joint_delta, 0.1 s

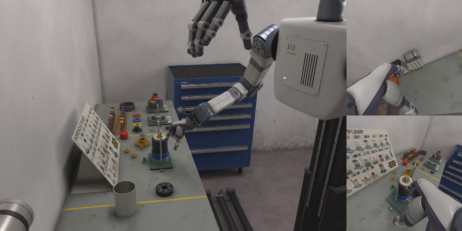R joints -27 41 -4 116 -11 -74 125, 379 -449 949, 45 3 -89, 6 -100 0, 53, tips 15 1 125, 15 94 126, 7 43 74, -10 40 66, -22 39 59. L joints 117 45 -76 101 85 -98 55, 531 191 1496, 0 0 -100, -100 0 0, 96, tips 15 12 123, 21 -106 124, 4 -106 125, -13 -107 122, -28 -104 102. Torso joints 915. Base. Camera 823 665 1589, -35 -85 -39, -92 38 -1

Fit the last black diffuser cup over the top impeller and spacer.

R544499423461475589468506t500496500i500503500m500500500r500500500l500500500 L499500500501500501500500 B500500500
